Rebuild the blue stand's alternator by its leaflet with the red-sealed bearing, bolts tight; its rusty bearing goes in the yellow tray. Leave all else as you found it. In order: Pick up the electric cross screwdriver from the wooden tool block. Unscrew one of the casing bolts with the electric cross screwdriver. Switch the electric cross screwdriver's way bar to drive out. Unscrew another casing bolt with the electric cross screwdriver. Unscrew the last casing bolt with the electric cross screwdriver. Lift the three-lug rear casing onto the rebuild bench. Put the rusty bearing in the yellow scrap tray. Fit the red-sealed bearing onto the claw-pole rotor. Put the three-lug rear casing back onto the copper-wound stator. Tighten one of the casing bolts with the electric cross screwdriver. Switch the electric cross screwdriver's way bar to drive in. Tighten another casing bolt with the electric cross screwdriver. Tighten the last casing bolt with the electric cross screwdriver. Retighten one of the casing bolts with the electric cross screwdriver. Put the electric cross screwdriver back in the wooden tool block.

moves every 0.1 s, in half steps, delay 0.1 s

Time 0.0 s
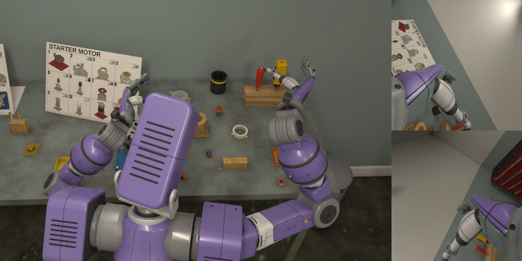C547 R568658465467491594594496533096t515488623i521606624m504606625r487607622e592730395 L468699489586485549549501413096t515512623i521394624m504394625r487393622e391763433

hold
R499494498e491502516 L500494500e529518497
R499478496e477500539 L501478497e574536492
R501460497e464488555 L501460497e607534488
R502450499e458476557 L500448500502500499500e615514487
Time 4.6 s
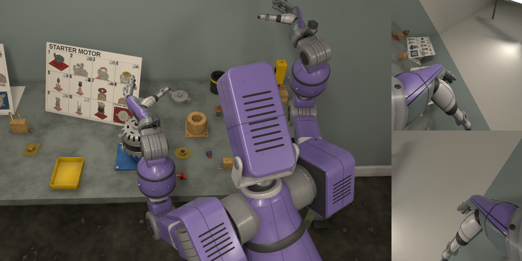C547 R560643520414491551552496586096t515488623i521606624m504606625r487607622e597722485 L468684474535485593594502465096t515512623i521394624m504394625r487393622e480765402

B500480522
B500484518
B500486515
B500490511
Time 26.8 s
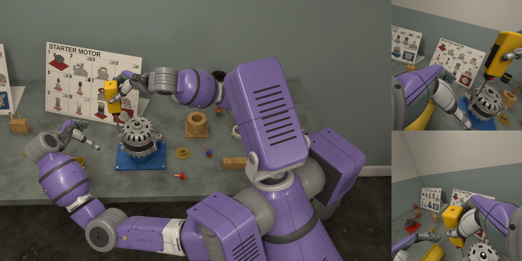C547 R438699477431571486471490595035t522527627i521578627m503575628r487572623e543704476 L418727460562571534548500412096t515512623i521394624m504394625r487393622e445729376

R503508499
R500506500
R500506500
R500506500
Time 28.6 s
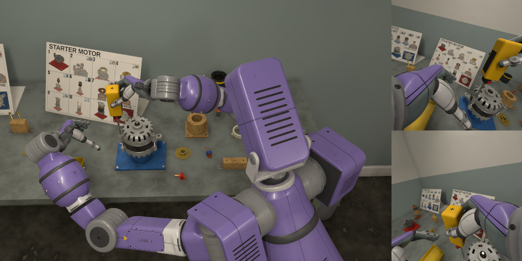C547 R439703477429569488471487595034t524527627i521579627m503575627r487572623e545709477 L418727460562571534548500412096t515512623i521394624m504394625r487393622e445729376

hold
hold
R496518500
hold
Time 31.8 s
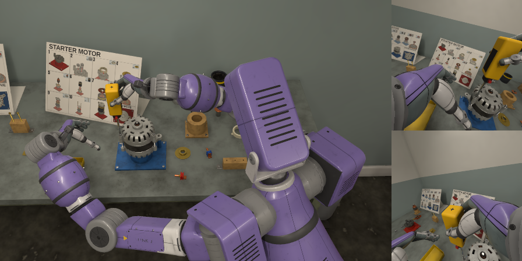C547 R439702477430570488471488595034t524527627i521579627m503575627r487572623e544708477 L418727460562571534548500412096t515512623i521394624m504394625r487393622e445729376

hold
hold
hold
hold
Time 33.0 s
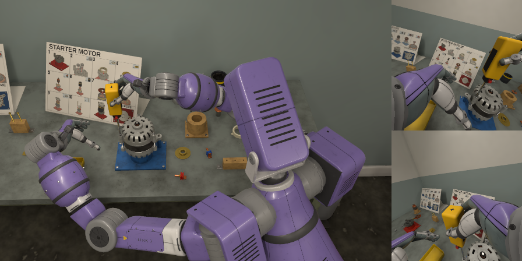C547 R439702477430570487471488595034t524527627i521579627m503575628r487572623e544707477 L418727460562571534548500412096t515512623i521394624m504394625r487393622e445729376

R504466506
R510468517
R522478540
R532488562e536498528
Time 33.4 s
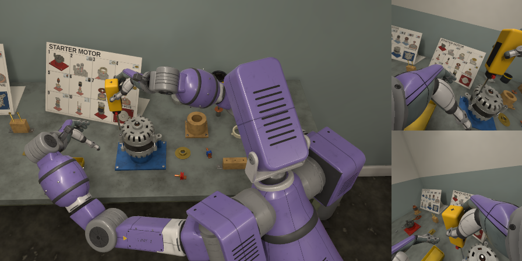C547 R439697478430571487471489595034t523527627i521579627m503575628r487572623e544704477 L418727460562571534548500412096t515512623i521394624m504394625r487393622e445729376

R540496576e544502534
R544496582e549506534
R543500579e544508530
R539502571e539508525
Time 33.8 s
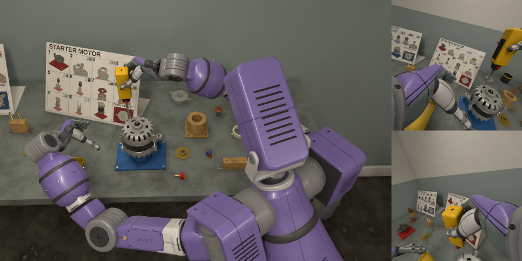C547 R447695493430570487471489595034t523527627i521579627m503575628r487572623e552705483 L418727460562571534548500412096t515512623i521394624m504394625r487393622e445729376

R527510548e532514518
R514518523e516516509
R504514506e509512504
Re504504502
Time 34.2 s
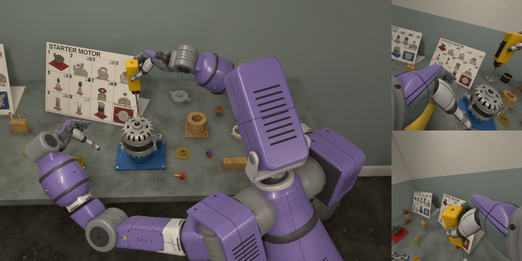C547 R453698503430570487471489595034t523527627i521579627m503575628r487572623e558707486 L418727460562571534548500412096t515512623i521394624m504394625r487393622e445729376

R500502500
hold
hold
hold
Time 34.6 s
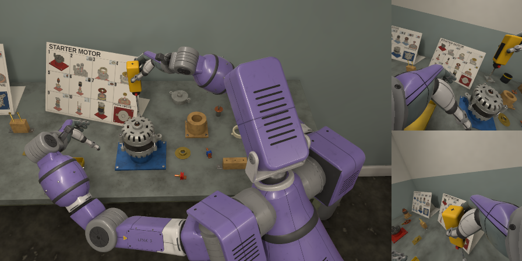C547 R453699503430570487471489595034t523527627i521579627m503575628r487572623e558708487 L418727460562571534548500412096t515512623i521394624m504394625r487393622e445729376

R502506496503500499500
R502512494504500500500
R502514496
R500508500502500501500
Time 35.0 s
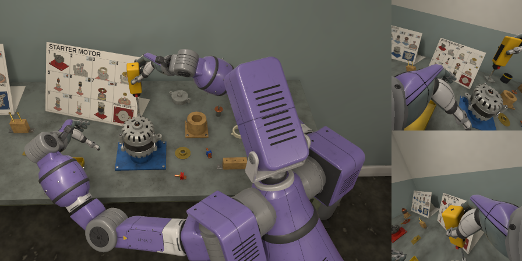C547 R453701503430571488471487595034t523527627i521579627m503575628r487572623e558709487 L418727460562571534548500412096t515512623i521394624m504394625r487393622e445729376

R502506501
R502506501
R502506501
R500504500
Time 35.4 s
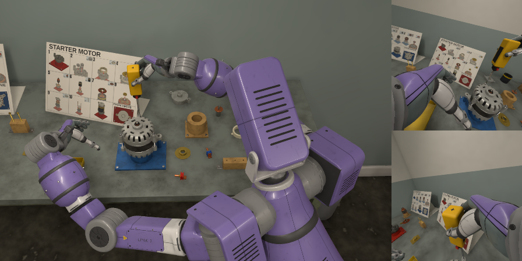C547 R453702503430571489471487595034t523527627i521579627m503575628r487572623e559710487 L418727460562571534548500412096t515512623i521394624m504394625r487393622e445729376

R500506500
R500506500
hold
R500506500
hold
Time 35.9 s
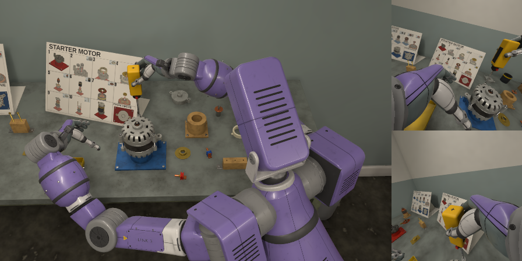C547 R453703503430570489471486595034t523527627i521579627m503575628r487572623e559711487 L418727460562571534548500412096t515512623i521394624m504394625r487393622e445729376

hold
R500514500
R500522500
hold
hold
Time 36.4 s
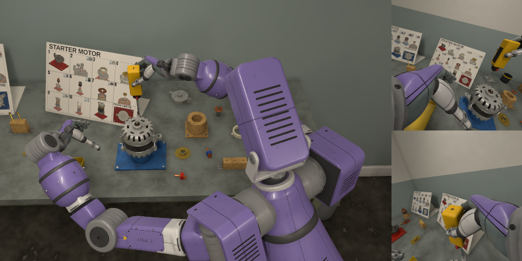C547 R453703503429570489471486595034t524528627i521579627m503575628r487571623e560712487 L418727460562571534548500412096t515512623i521394624m504394625r487393622e445729376

hold
hold
hold
hold
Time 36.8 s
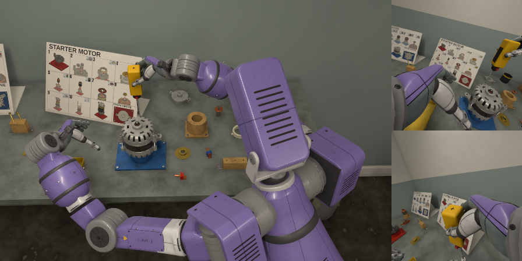C547 R453703503429570490471485595034t525528627i521579627m503575628r487571623e560712487 L418727460562571534548500412096t515512623i521394624m504394625r487393622e445729376

hold
hold
hold
R496520500
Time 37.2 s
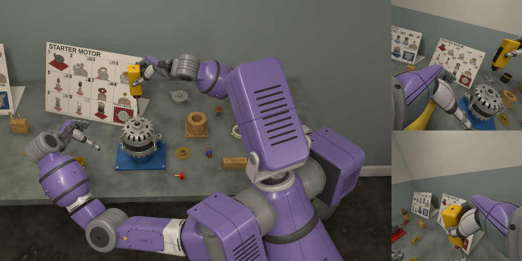C547 R453703503429570490471485595034t525528627i521579627m503575628r487571623e560712487 L418727460562571534548500412096t515512623i521394624m504394625r487393622e445729376

hold
R496520500
hold
hold
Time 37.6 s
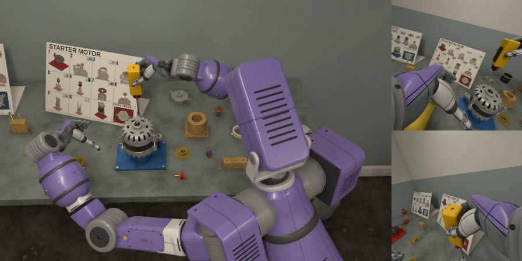C547 R453703503429570490471485595034t525528627i521579627m503575628r487571623e560712487 L418727460562571534548500412096t515512623i521394624m504394625r487393622e445729376

hold
R496520500
hold
hold
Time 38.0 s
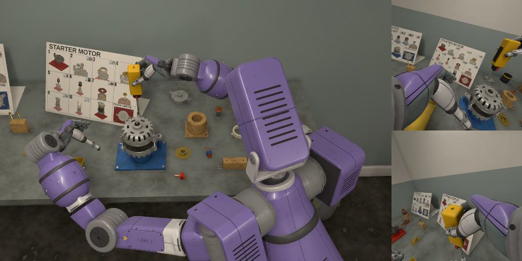C547 R453702503429570490471485595034t525528627i521579627m503575628r487571623e560712487 L418727460562571534548500412096t515512623i521394624m504394625r487393622e445729376

hold
R497520501
hold
R496520500
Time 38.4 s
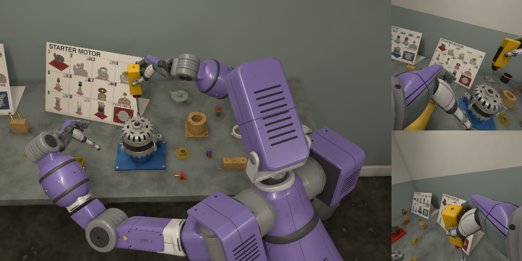C547 R453702503429570490471485595034t525528627i521579627m503575627r487571623e560712487 L418727460562571534548500412096t515512623i521394624m504394625r487393622e445729376

hold
hold
hold
hold
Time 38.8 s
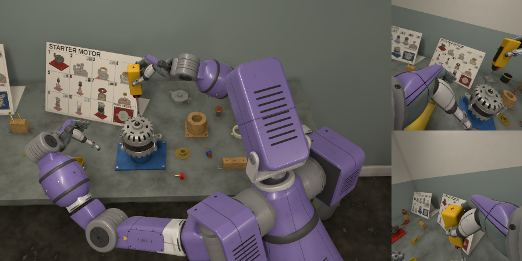C547 R453702503429570490471485595034t525528627i521579627m503575627r487571623e560712487 L418727460562571534548500412096t515512623i521394624m504394625r487393622e445729376

R497518501
hold
hold
hold
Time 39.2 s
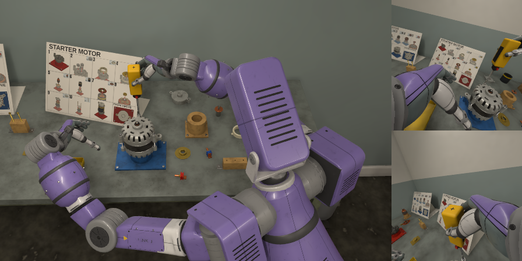C547 R453702503429570490471485595034t525528627i521579627m503575628r487571623e560712487 L418727460562571534548500412096t515512623i521394624m504394625r487393622e445729376

hold
R495516502
R496508500
R496502500
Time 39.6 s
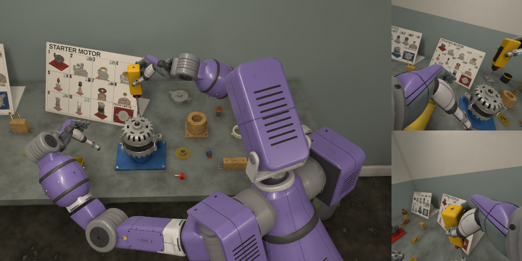C547 R453702503429570490471485595034t525528627i521579627m503575628r487571623e560711487 L418727460562571534548500412096t515512623i521394624m504394625r487393622e445729376

R498500499
hold
hold
hold
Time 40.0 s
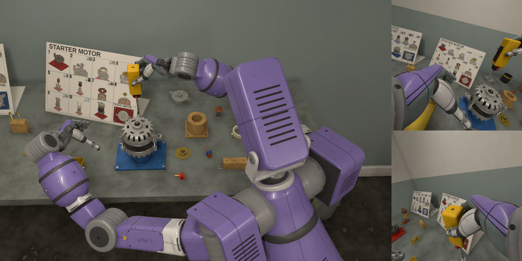C547 R453702503430571489471486595034t524528627i521579627m503575628r487571623e559711487 L418727460562571534548500412096t515512623i521394624m504394625r487393622e445729376

hold
Lt500501500i500498500
Lt500507497i500492496m500495498r500498499
Lt498515492i500483490m500489493r500491495
Lt500520488i500479485m500481487r500487492
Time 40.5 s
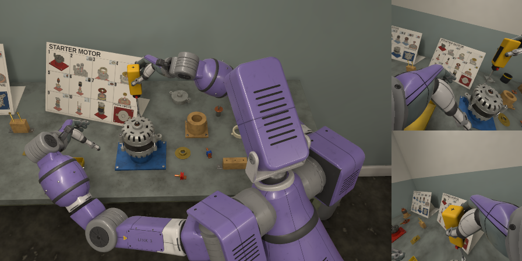C547 R453702503430571489471486595034t524528627i521579627m503575628r487571623e559711487 L418727460562571534548500412096t515515622i521392623m504391624r487392621e445729376

Lt501517487i500482487m500481486r500480486
Lt499510490i500490490
Lt500504495m500494495
Lt500502498m500498498r500496496
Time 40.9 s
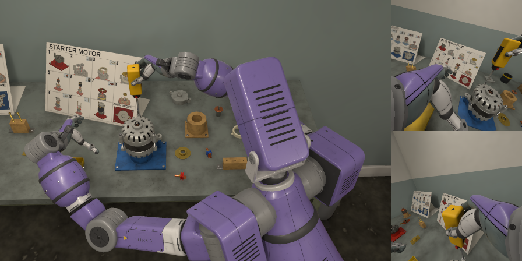C547 R453702503430571489471486595034t524528627i521579627m503575628r487571623e559711487 L418727460562571534548500412096t514535608i521371609m504371610r487372607e445729376

Lt501501499i500499499
R500496500 L500484500i500500499
R500484500 L500458500
R500472500 L500450500
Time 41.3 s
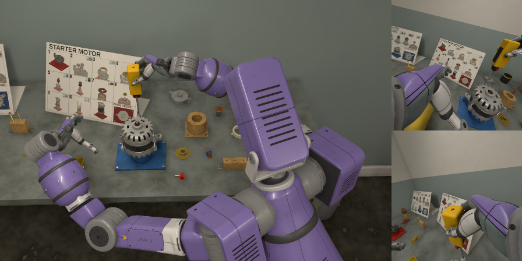C547 R453702503430571489471487595034t524528627i521579627m503575628r487571623e559711487 L418725460562571534548500412096t515536606i521370607m504370608r487369605e445729376

R500464500 L500470500
R500458500
R500446500e493462495 L500500500
R501430498e491450492
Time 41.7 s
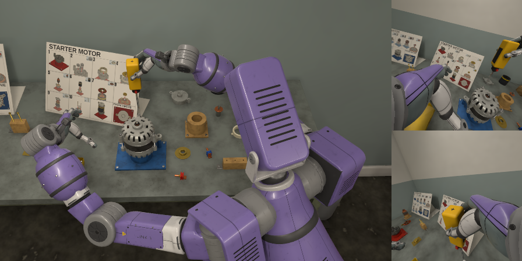C547 R453693503430571488471487595034t524528627i521579627m503575628r487571623e557705486 L418720460562571534548500412096t515536606i521370607m504370608r487369605e444725378

R503418499e484440487
R501430498e487452486
R500462500e491472492
Le499494493
